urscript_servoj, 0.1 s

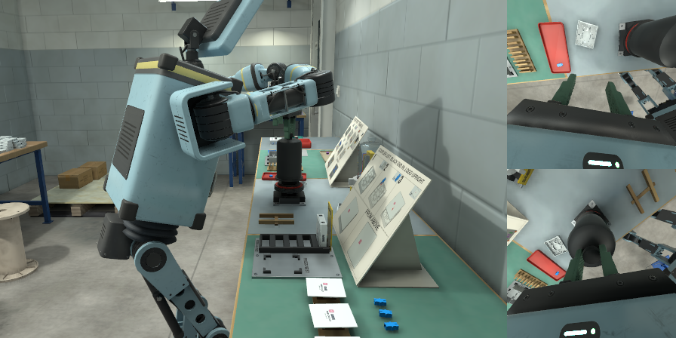R joints 121 5 -90 82 -78 93 -42, 464 39 263, -1 0 -100, -87 -50 1, 29. L joints 116 39 -80 92 -85 104 4, 519 213 290, 1 0 -100, -77 -64 -1, 56. Torso joints 464. Base. Camera -357 -1218 506, 45 86 -24, 88 -47 -1
servoj([2.1063, 0.0926, -1.5624, 1.4375, -1.3656, 1.6305, -0.7401]) # right
rq_move(188) # right
servoj([2.0223, 0.6749, -1.3930, 1.6022, -1.4793, 1.8099, 0.0647]) # left
rq_move(125) # left
set_torso([0.464])
set_base([0.000, 0.000, 0.0000])

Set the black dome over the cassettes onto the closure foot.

servoj([2.0816, 0.0950, -1.5774, 1.4493, -1.3870, 1.6089, -0.7347]) # right
rq_move(255) # right
set_base([0.000, 0.000, -0.0001])
